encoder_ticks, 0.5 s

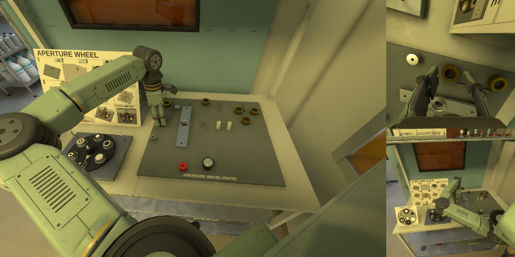R joints -33 101 85 98 79 93 44, 723 -148 850, 0 0 -100, 94 -33 0, 54. Torso joints 581. Base. Camera 226 -38 1310, 59 -32 -74, -48 -88 0
1672,3192,3018,3158,2944,3111,2553,54,581,0,0,2048

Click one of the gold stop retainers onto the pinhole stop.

1671,3176,3035,3166,2962,3094,2549,54,581,0,0,2048
